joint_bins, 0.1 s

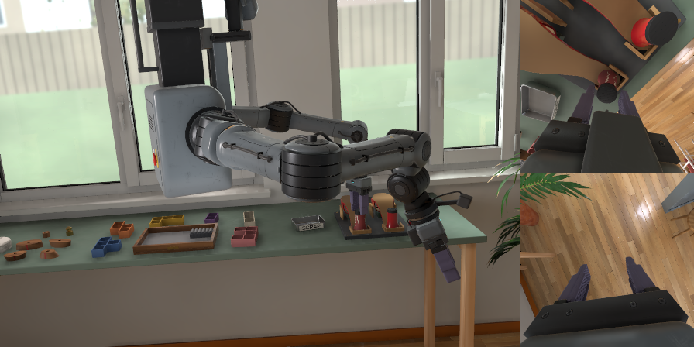R joints 74 81 -78 113 -75 -24 -32, 462 -483 185, 34 -20 -92, -49 -87 0, 65. L joints 85 19 -106 46 -74 8 126, 632 250 84, 0 1 -100, 13 -99 -1, 45. Torso joints 495. Base. Camera -173 -1316 655, 26 94 -23, 96 -29 -8

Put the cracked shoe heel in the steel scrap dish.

128 128 128 128 128 128 128 176 132 128 119 133 134 134 90 123 128 128 128 128
